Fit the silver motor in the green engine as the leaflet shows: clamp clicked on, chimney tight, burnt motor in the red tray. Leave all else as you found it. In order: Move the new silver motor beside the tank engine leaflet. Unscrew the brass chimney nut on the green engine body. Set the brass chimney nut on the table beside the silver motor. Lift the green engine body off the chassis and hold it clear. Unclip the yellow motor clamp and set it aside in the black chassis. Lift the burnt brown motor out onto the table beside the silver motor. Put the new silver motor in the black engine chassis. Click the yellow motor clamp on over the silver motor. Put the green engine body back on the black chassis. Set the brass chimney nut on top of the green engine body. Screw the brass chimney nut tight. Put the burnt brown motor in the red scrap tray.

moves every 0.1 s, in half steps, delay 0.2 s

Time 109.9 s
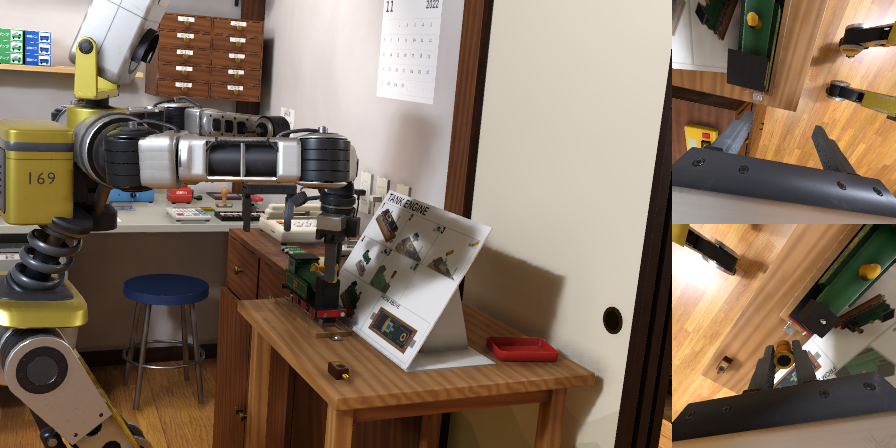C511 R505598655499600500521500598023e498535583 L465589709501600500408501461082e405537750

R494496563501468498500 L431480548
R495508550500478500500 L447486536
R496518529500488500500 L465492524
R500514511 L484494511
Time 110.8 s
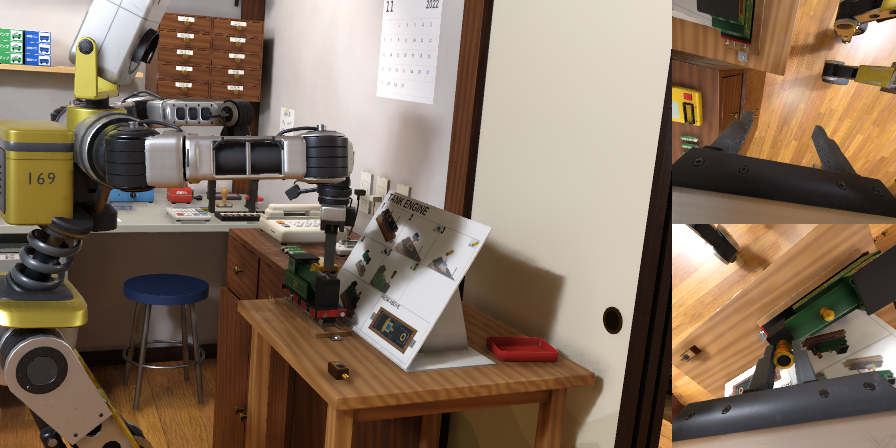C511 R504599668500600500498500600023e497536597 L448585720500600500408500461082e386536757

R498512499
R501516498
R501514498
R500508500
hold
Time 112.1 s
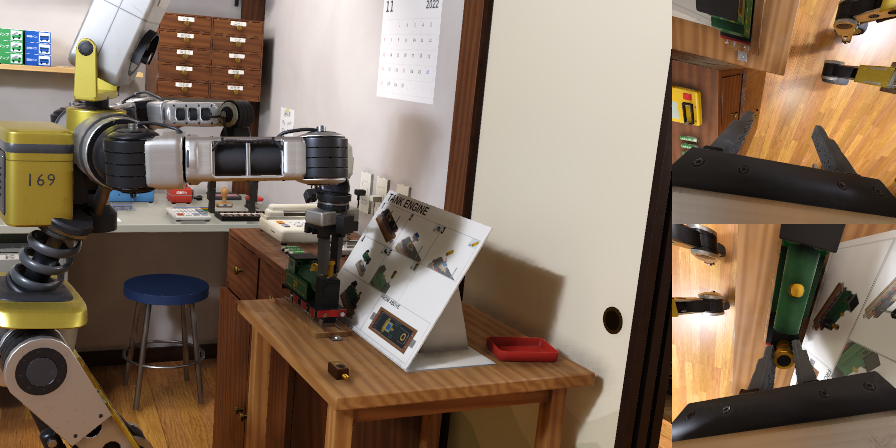C511 R504602668500600500581500559023e497537597 L448585720500600500408500461082e386537757

R498502499500610500500
R498502499500610500500
R498502499500608500500
R498502499500608500500
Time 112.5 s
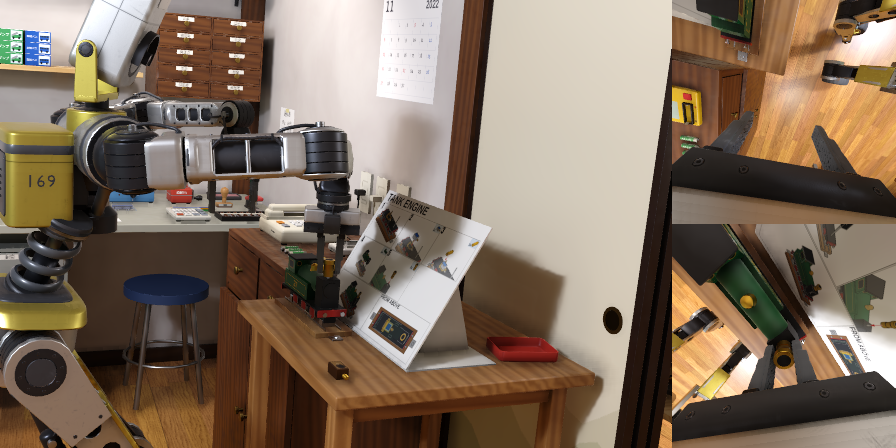C511 R504602668501600500598499480023e497535597 L448585720500600500408500461082e386537757

R498502499500608500500
R498502499500608500500
R498502499500608500500
R498502499500608500500
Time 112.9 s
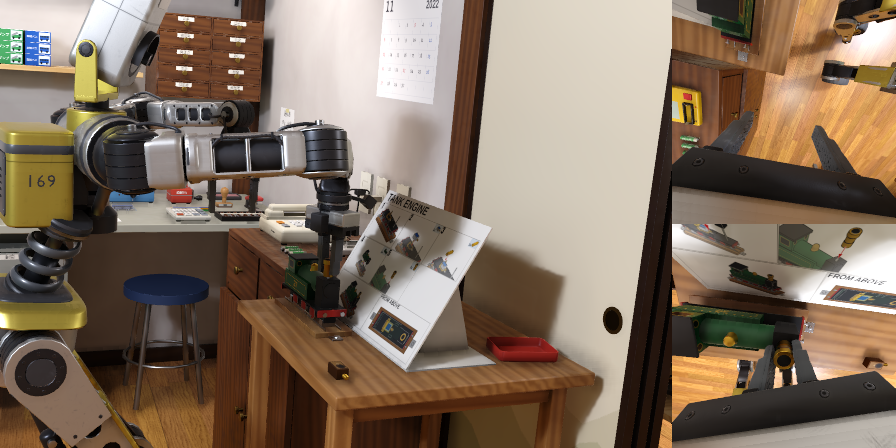C511 R504602668500600500552500415023e497534597 L448585720500600500408500461082e386537757

R498502499500610500500e498488504
R498502499500610500500
R498502499500608500500
R498502499500608500500
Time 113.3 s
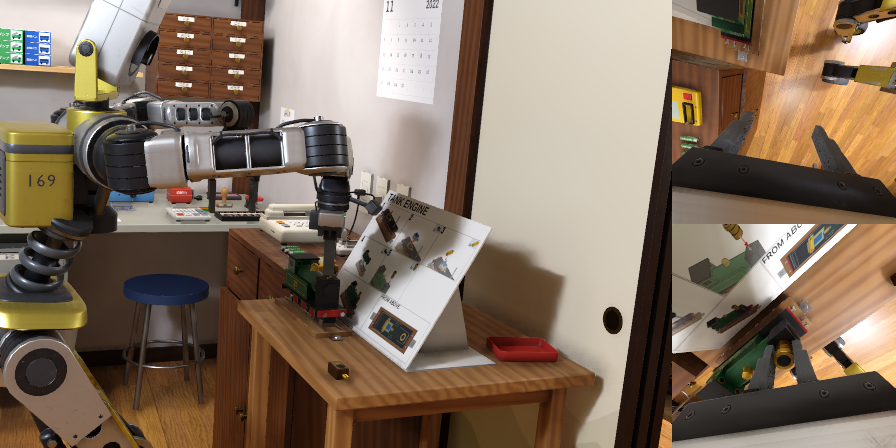C511 R504602668500600500472500404023e497532598 L448585720500600500408500461082e386537757

R498502499500608500500
R498502499500608500500
R498502499500602500500
R498502499500564500500
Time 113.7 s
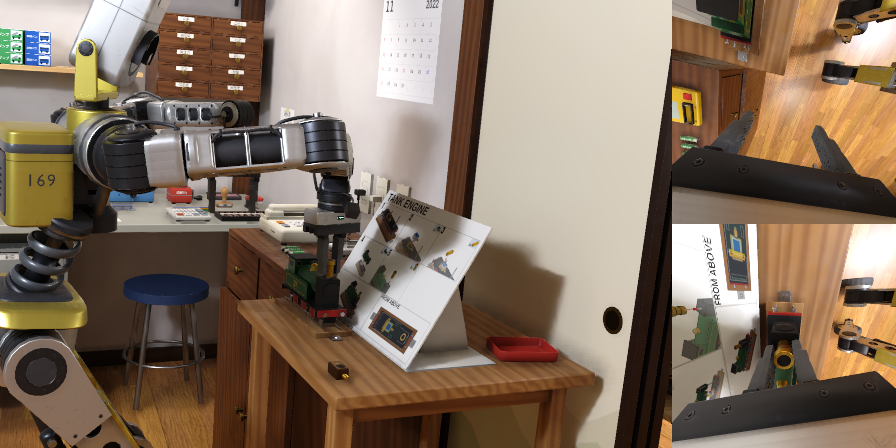C511 R504602668500600500411500455023e497531598 L448585720500600500408500461082e386537757

hold
hold
hold
R498502499500454500511e499498502
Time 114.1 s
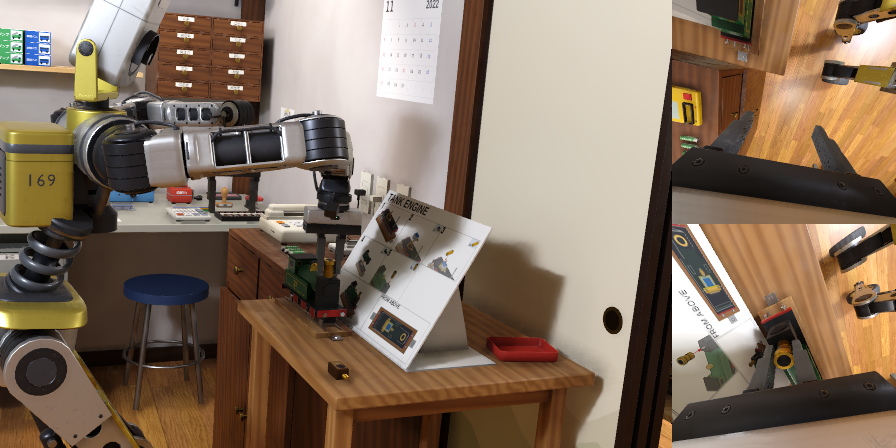C511 R504602668500600500402500482023e497531598 L448585720500600500408500461082e386537757

R498502499500406500500
R500502500500388500500
R502498501500390500500
R502498501500390500500
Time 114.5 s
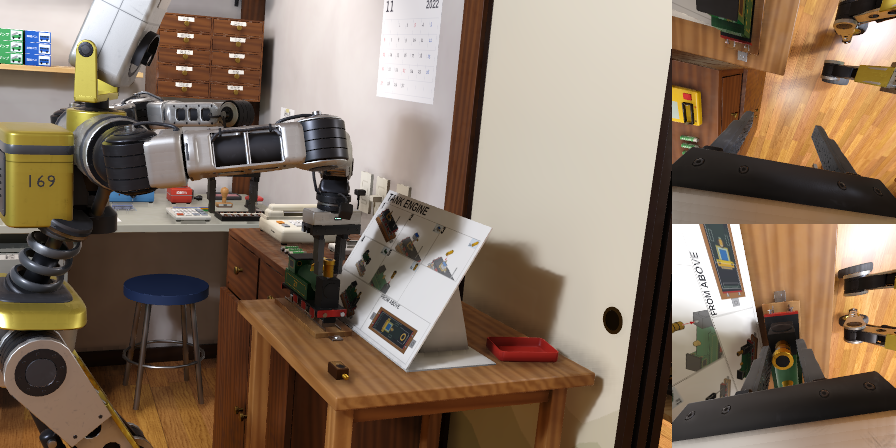C511 R504603668500600499426499432034e497531598 L448585720500600500408500461082e386537757

R500500500500390500500
R500500500500390500500
R500500500501390498500
R500500500501390498500e501500498
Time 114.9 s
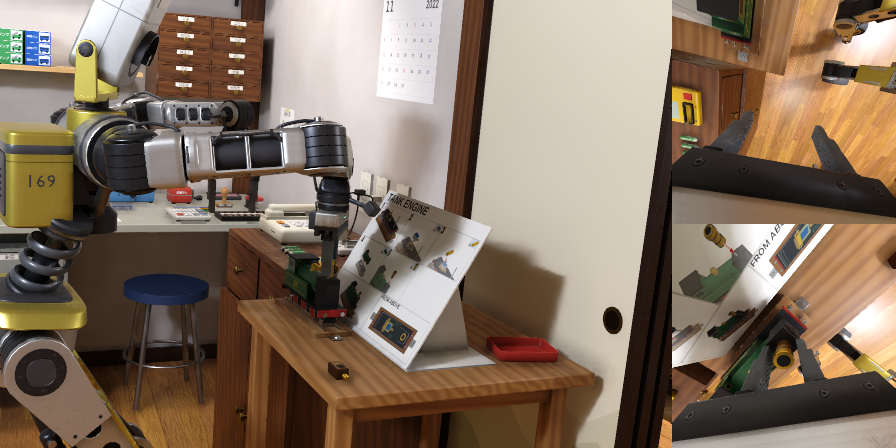C511 R504603668500600499500499400034e497534598 L448585720500600500408500461082e386537757

R500500500500390500500
R501498503500390500500
R502500501500390500500
R500500500500390500500
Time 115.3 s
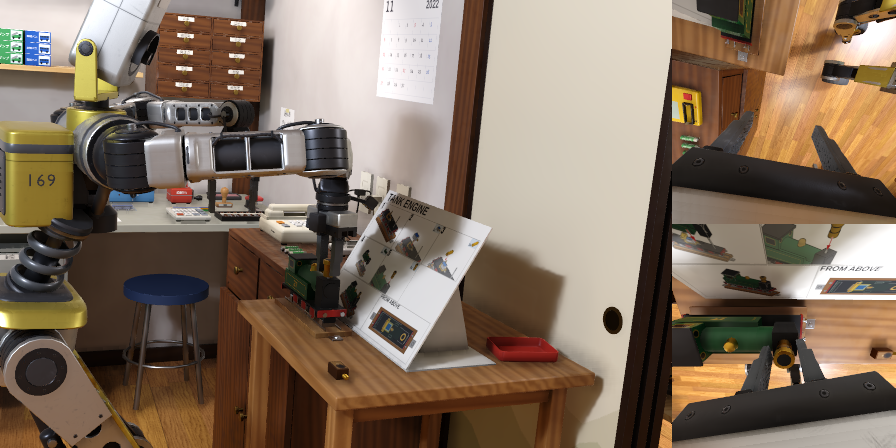C511 R504602668501600500575499433034e497534597 L448585720500600500408500461082e386537757

R500500500500392500500
R500500500500392500500
R500500500500390500500
R500500500500390500500e500498500
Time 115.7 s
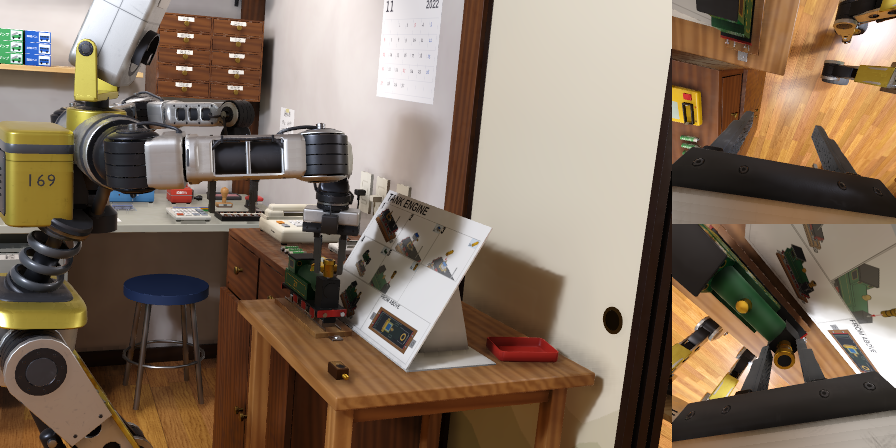C511 R504602668501600500600499510034e497536597 L448585720500600500408500461082e386537757

R500500500500390500500
R500500500500390500500
R500500500500390500500
R500500500500390500500
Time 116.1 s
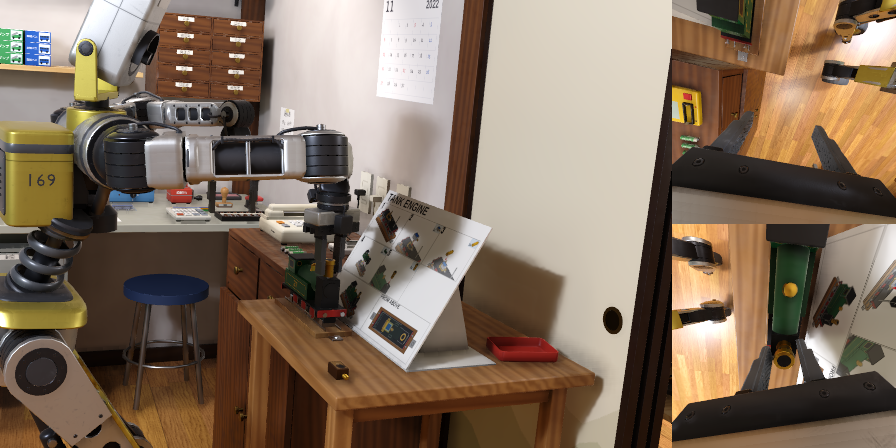C511 R504602668500600501559499581034e497537596 L448585720500600500408500461082e386537757

R500500500498390499500
R500500500498390499500
R500500500500390500500
R500500500500390500500
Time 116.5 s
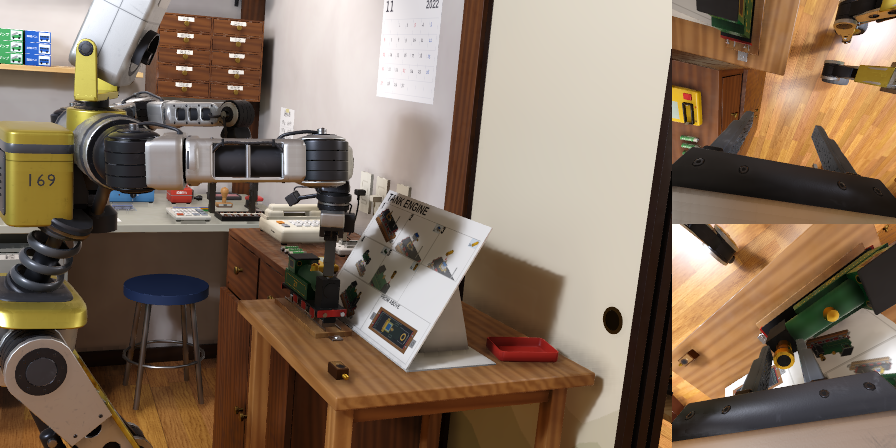C511 R504602668500600500480500598034e498538597 L448585720500600500408500461082e386537757

R500500500500390500500e500500500
R500500500500390500500
R500500500500398500500
R500500500500436500500
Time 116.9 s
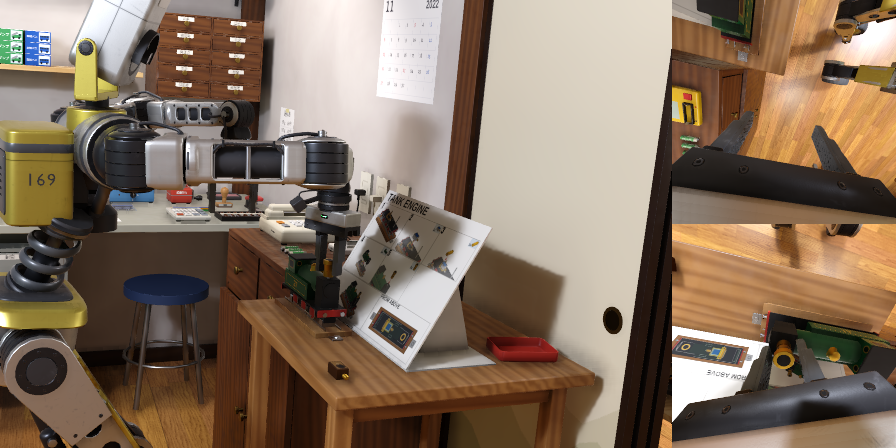C511 R504602668500600500414500551034e498539596 L448585720500600500408500461082e386537757

hold
hold
hold
R500500500500546500466
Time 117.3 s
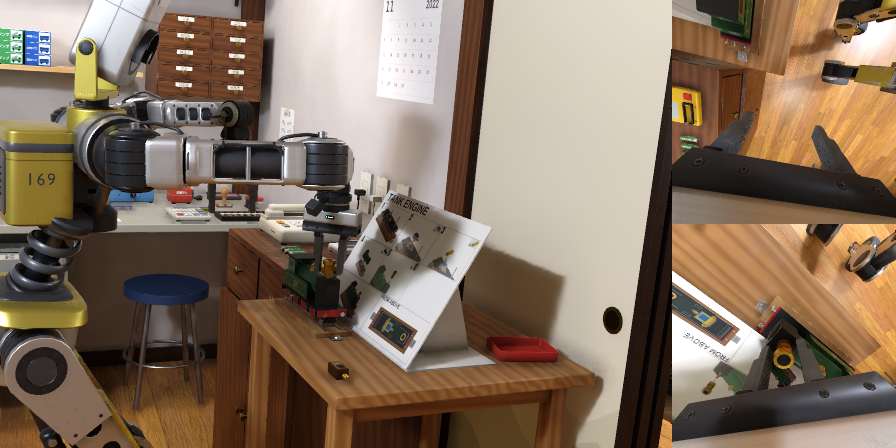C511 R504602668500600500403500525034e498539596 L448585720500600500408500461082e386537757

R500500500500592500500
R500500500500608500500e499490502
R500500500500610500500
R500500500500610500500
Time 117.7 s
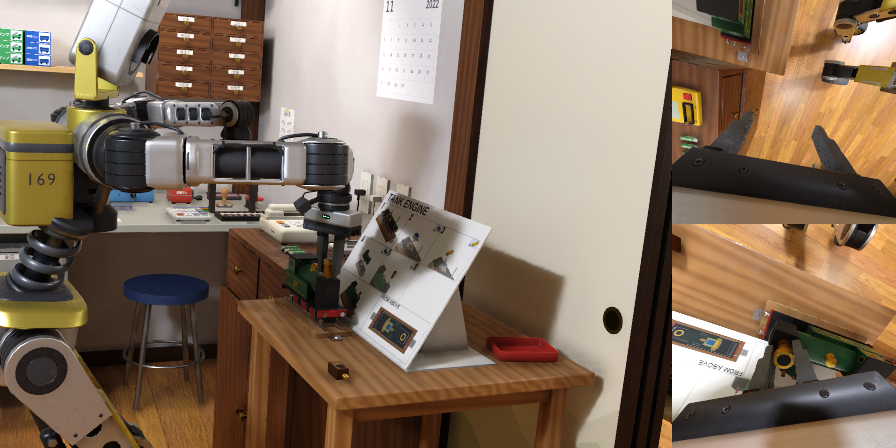C511 R504602668500600500430500571023e498538596 L448585720500600500408500461082e386537757

R500500500500610500500
R500500500500610500500
R499500502500610500500
R499500502500610500500
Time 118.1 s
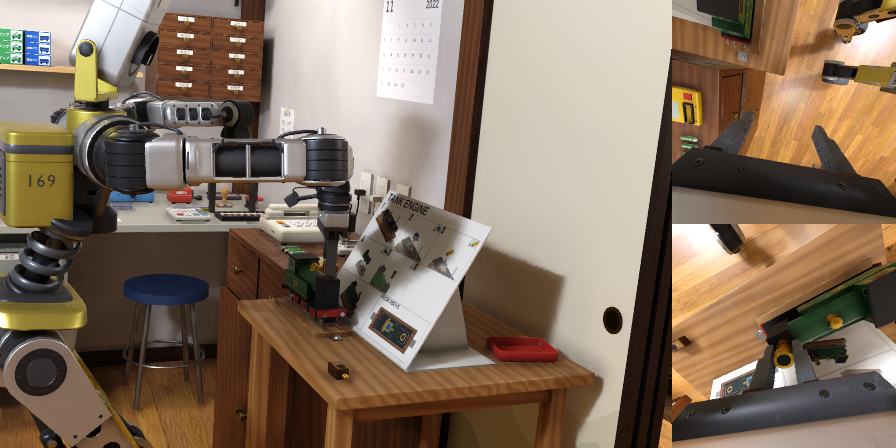C511 R504602668500600500506500600023e498538596 L448585720500600500408500461082e386537757

R499500502500610500500e498488504
R499500502500610500500
R499500502500610500500
R499500502500610500500
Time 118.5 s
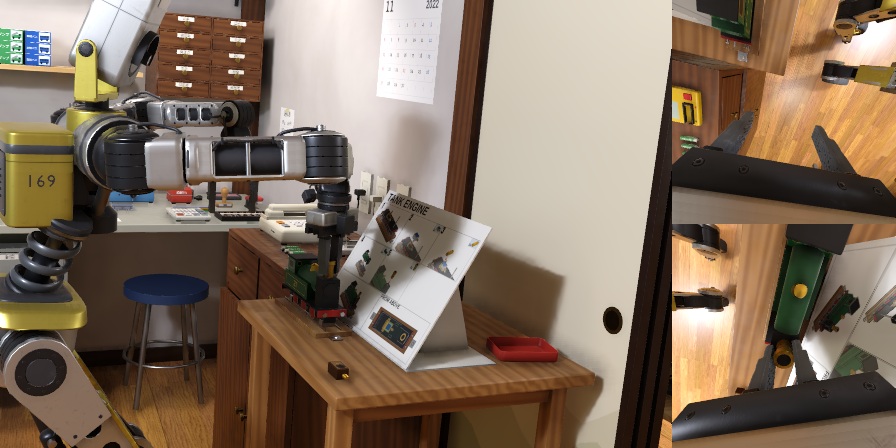C511 R504602668500600500578500562023e497536597 L448585720500600500408500461082e386537757

R499500502500610500500
R499500502500610500500
R499500502502610501500
R499500502502610501500
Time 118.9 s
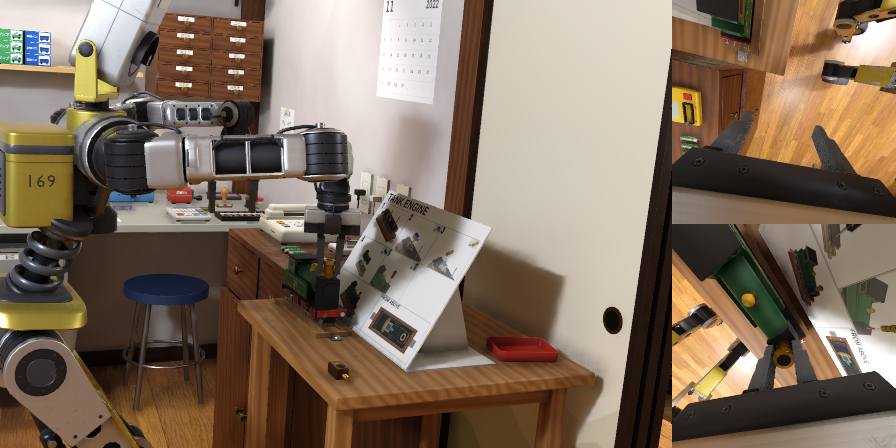C511 R504602668500600500599499484023e497535597 L448585720500600500408500461082e386537757

R499500502500610500500e498488504
R499500502500610500500
R499500502500610500500
R499500502500610500500
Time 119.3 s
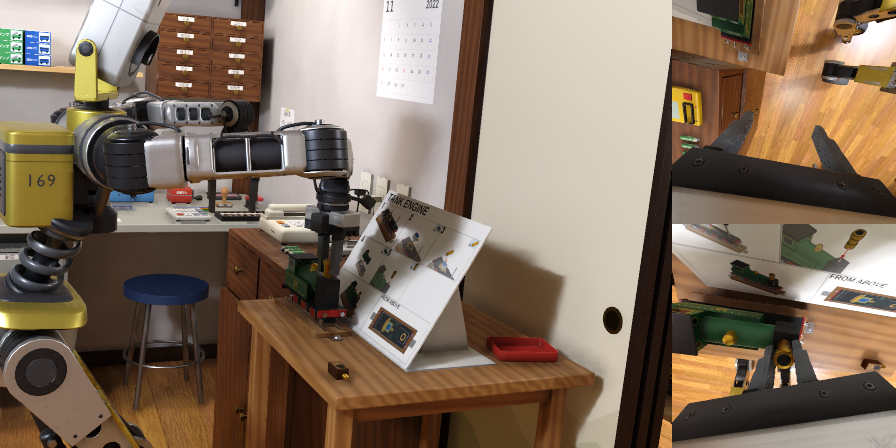C511 R504602668500600500554500416023e497534598 L448585720500600500408500461082e386537757

R499500502502610501500
R500500500502610501500
R500500500500610500500e497486501
R500500500500610500500
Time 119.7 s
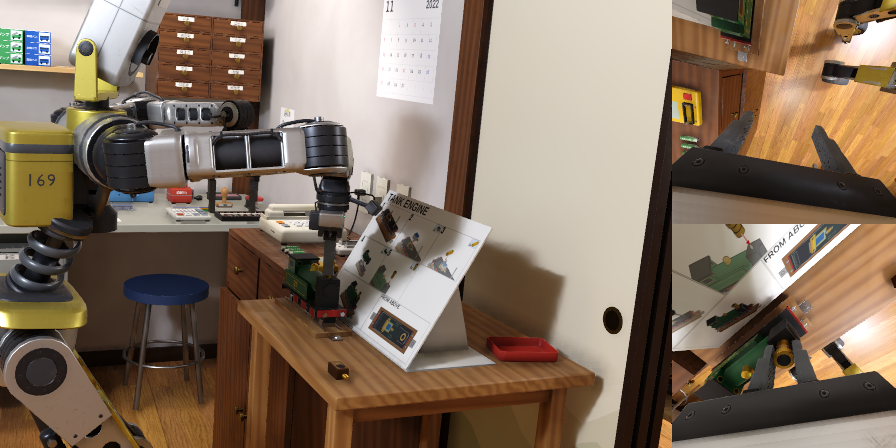C511 R504602668500600500474500403023e497533598 L448585720500600500408500461082e386537757

R500500500500610500500
R500500500500610500500
R500500500500602500500
R500500500500564500500
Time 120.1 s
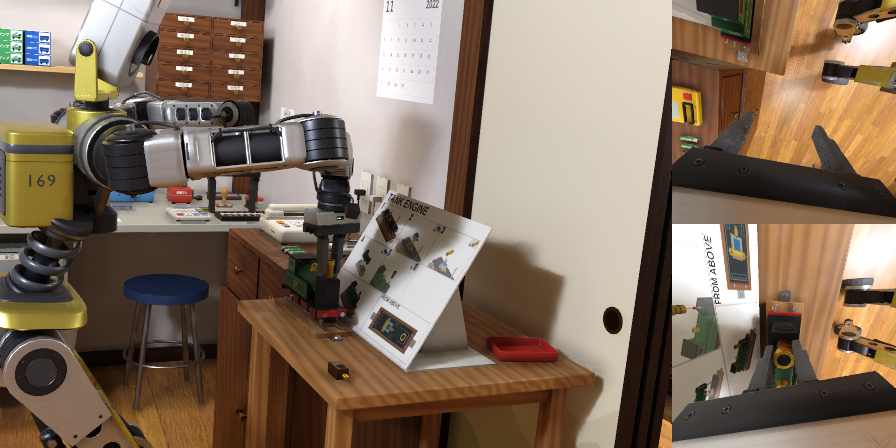C511 R504602668500600500411500454023e496530598 L448585720500600500408500461082e386537757

R500500500500524500500
hold
hold
R500500500500452500511
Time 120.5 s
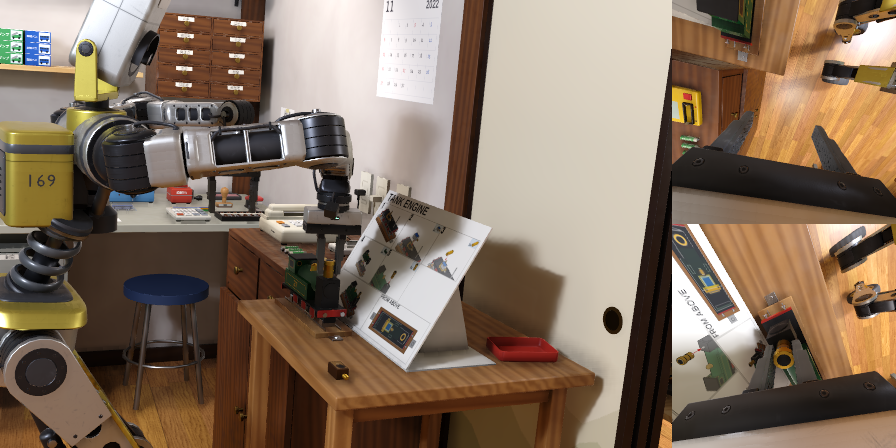C511 R504602668500600500402500482023e496530598 L448585720500600500408500461082e386537757

R500500500500406500500
R500500500500392500500
R500500500500390500500
R500500500500390500500
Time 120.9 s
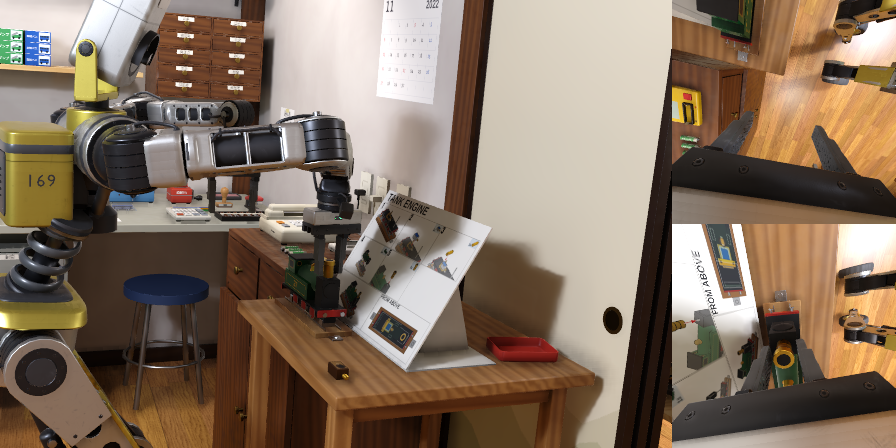C511 R504602668500600500426500433034e497532598 L448585720500600500408500461082e386537757

R500500500500390500500e500502500
R500500500500390500500
R500500500500390500500
R500500500500390500500
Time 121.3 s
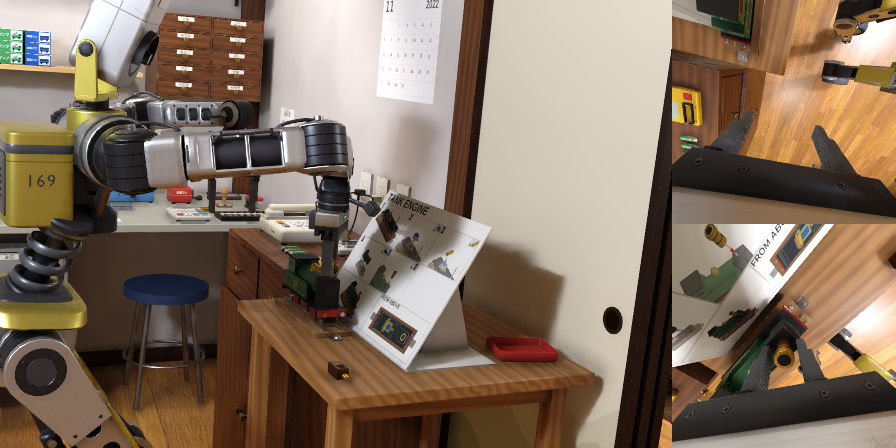C511 R504602668500600500500500400034e497533598 L448585720500600500408500461082e386537757

R500500500500390500500
R500500500500390500500
R500500500500390500500
R500500500502390501500
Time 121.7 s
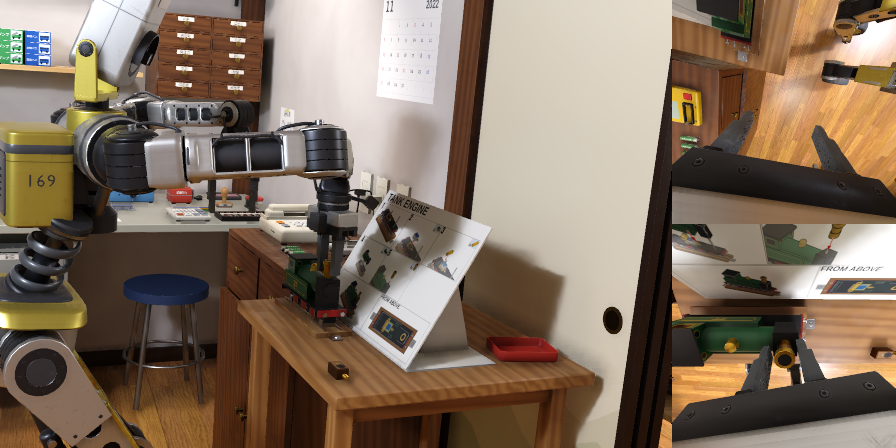C511 R504602668500600499575500433034e497535598 L448585720500600500408500461082e386537757

R500500500502390501500e501500498
R500500500500390500500
R500500500500390500500
R500502500500392500500
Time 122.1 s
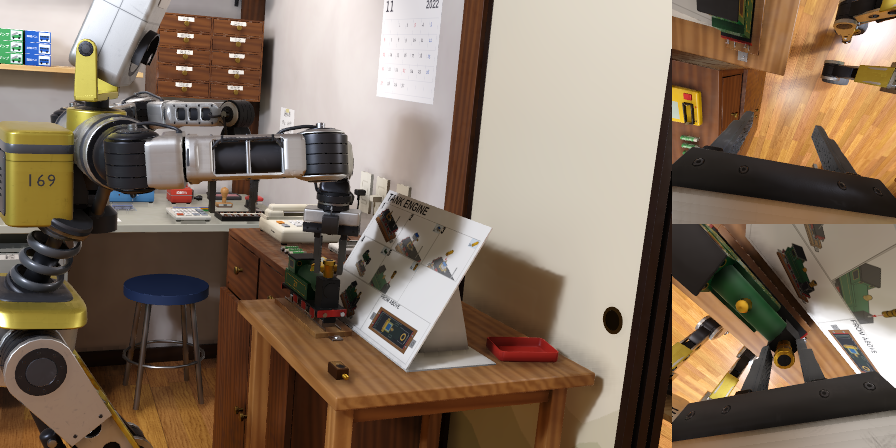C511 R504602668500600500599500511034e497535597 L448585720500600500408500461082e386537757

R500500500500392500500
R500500500500390500500
R500500500500390500500
R500500500500390500500
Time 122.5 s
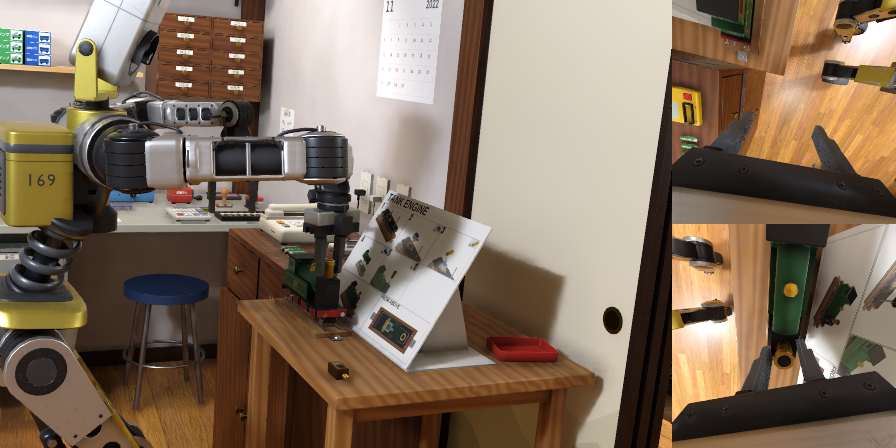C511 R504602668500600500559500581034e497537597 L448585720500600500408500461082e386537757

R502500501500390500500
R500500500500390500500e500500500
R500500500500390500500
R500500500500390500500
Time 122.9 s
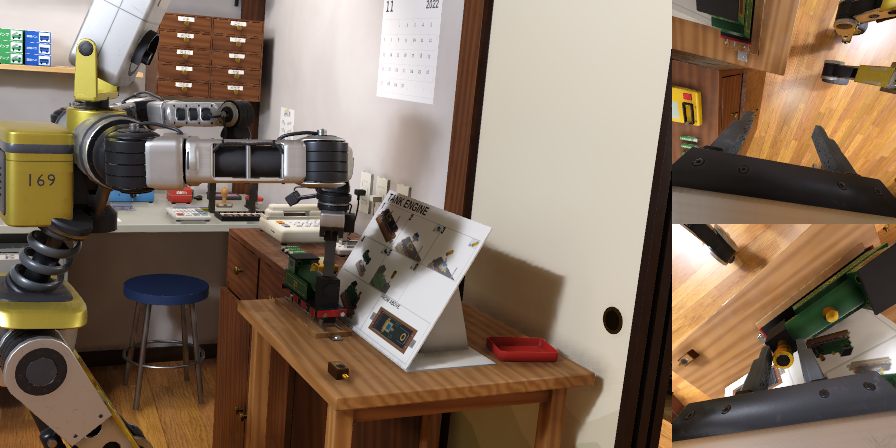C511 R504602668500600500480500598034e498538597 L448585720500600500408500461082e386537757

R501502498500390500500
R501500498500390500500
R500498500500398500500
R499500502500436500500
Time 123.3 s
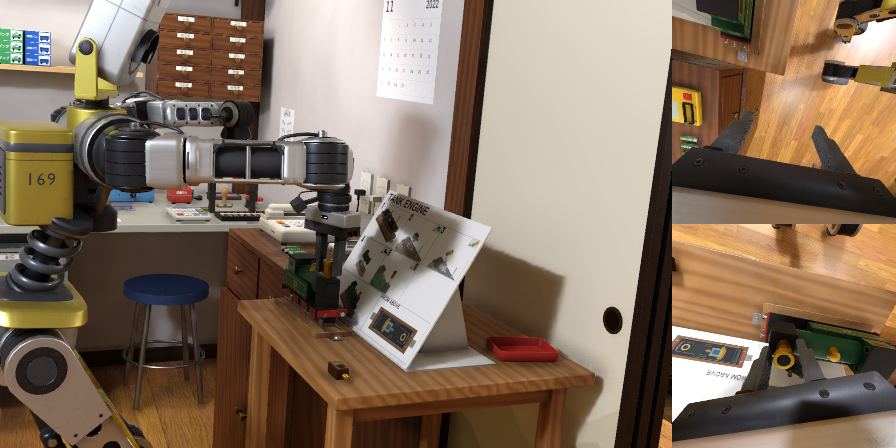C511 R504603668500600500414500551034e498539596 L448585720500600500408500461082e386537757

hold
R500500500
hold
R500500500500508500466
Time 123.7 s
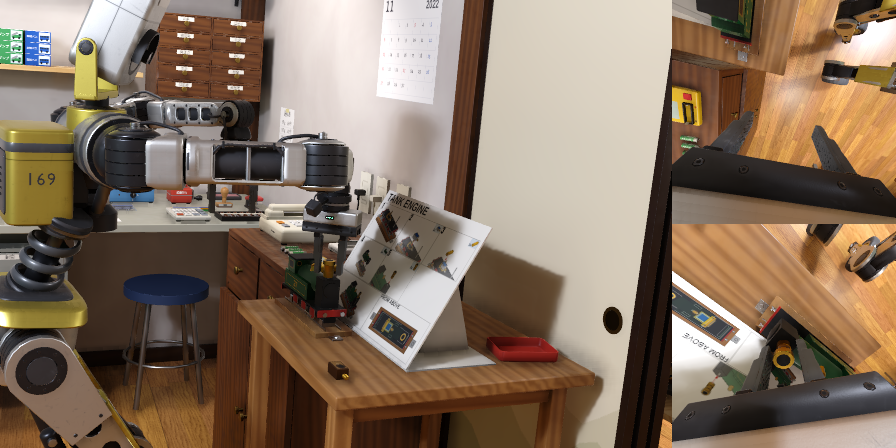C511 R504602668500600500403500525034e498539597 L448585720500600500408500461082e386537757

R500500500500546500500e499490502
R500500500500588500500
R500500500500606500500
R500500500500610500500
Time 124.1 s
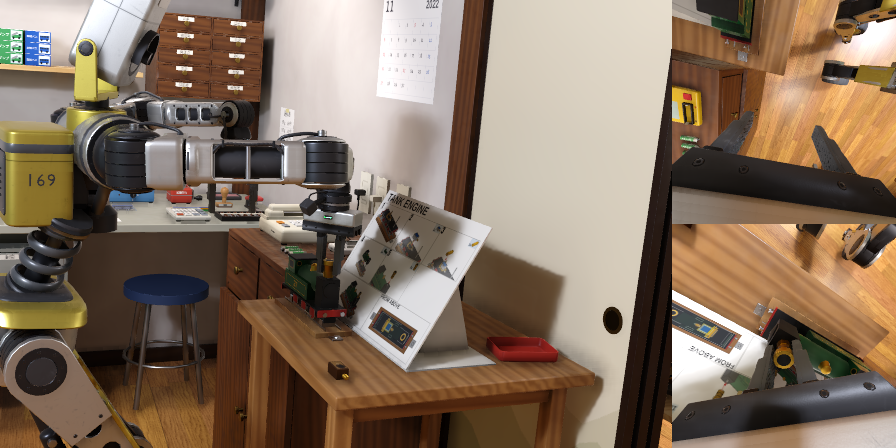C511 R504602668500600500417500556023e498538597 L448585720500600500408500461082e386537757

R500500500500610500500
R500500500500610500500
R500500500500610500500
R499500502500610500500
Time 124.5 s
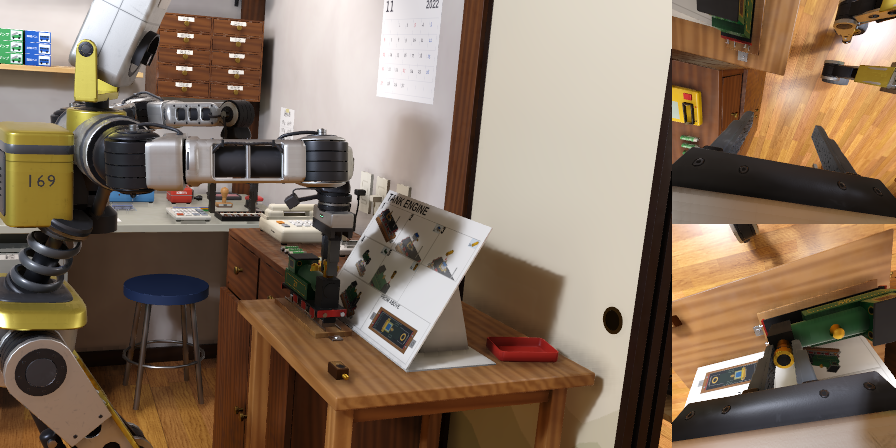C511 R504602668500600500486500599023e498538596 L448585720500600500408500461082e386537757

R499500502500610500500e498488504
R499500502500610500500
R499500502500610500500
R499500502500610500500
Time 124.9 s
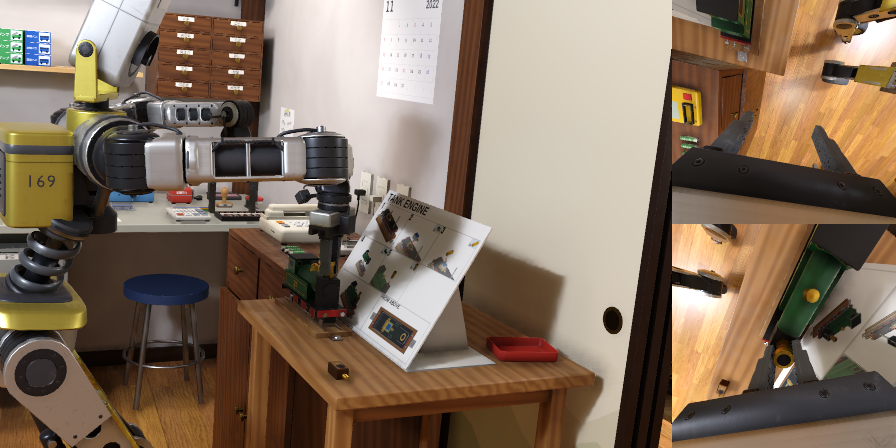C511 R504602668500600500564500577023e497536597 L448585720500600500408500461082e386537757

R499500502500610500500
R499500502500610500500
R499500502500610500500
R499500502500610500500
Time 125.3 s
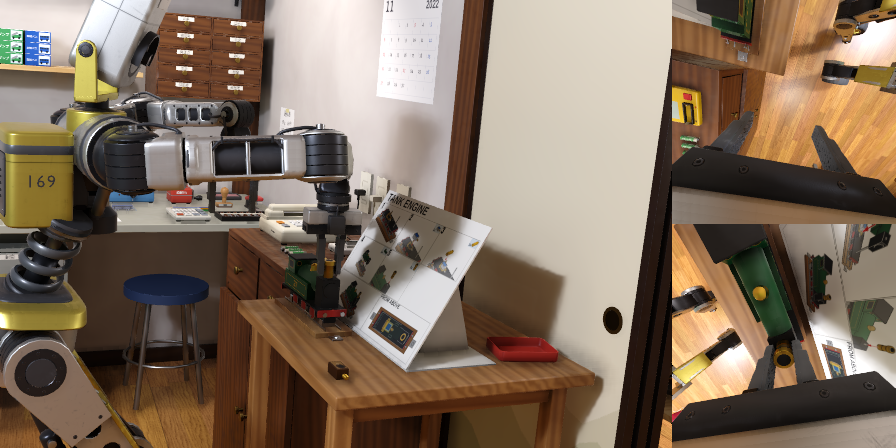C511 R504603668500600500600500505023e497536597 L448585720500600500408500461082e386537757

R499500502500610500500e498488504
R499500502500610500500
R499500502500610500500
R501500503500610500500
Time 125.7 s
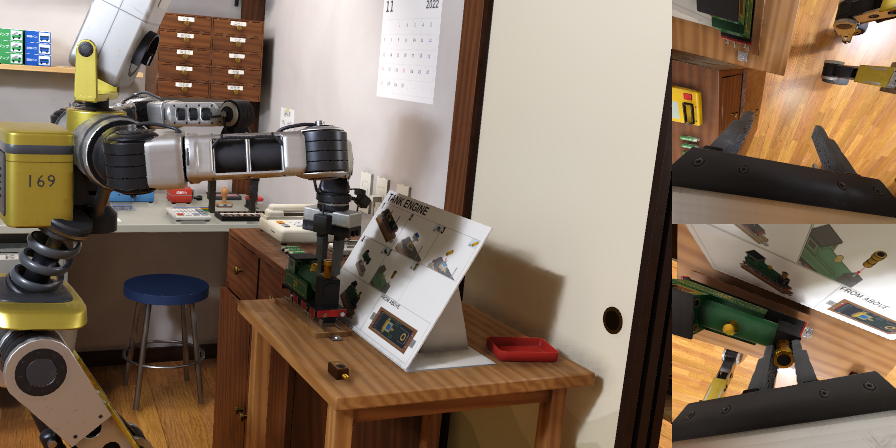C511 R504603668500600500570500429023e497534597 L448585720500600500408500461082e386537757

R501500503500610500500
R501500503500610500500
R502500501500610500500
R502500501500610500500
